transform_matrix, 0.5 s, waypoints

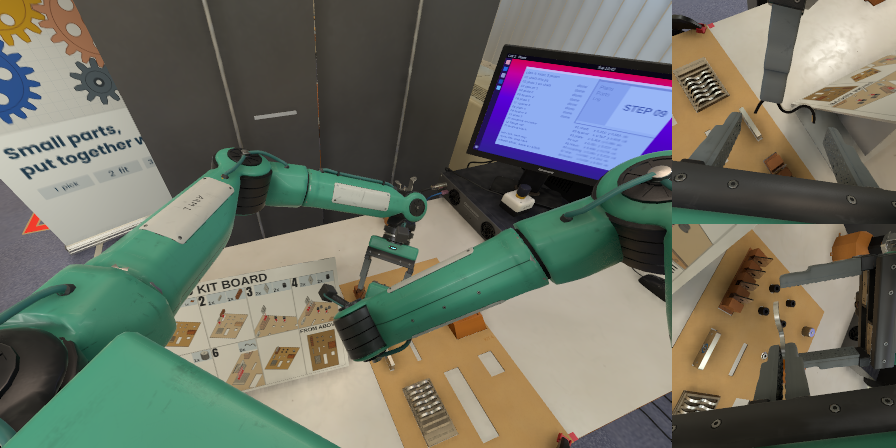R 482 83 992, 70 -2 -72, 72 2 70, 4. L 522 100 978, -70 0 -71, 0 100 0, 83. Base. Camera 132 36 1568, 65 30 -70, 42 -91 0
right matrix: -0.001 0.718 0.696 0.482 1.000 0.016 -0.015 0.083 -0.022 0.695 -0.718 0.992; gripper: 0.004
left matrix: -0.713 -0.003 -0.701 0.522 0.000 1.000 -0.004 0.100 0.701 -0.003 -0.713 0.978; gripper: 0.083
base: 0.000 0.000 0.000

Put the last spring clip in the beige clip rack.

right matrix: -0.288 0.858 0.425 0.433 0.947 0.321 -0.008 0.002 -0.143 0.401 -0.905 0.997; gripper: 0.000
left matrix: -0.793 0.278 -0.543 0.584 0.352 0.935 -0.035 0.194 0.498 -0.219 -0.839 0.960
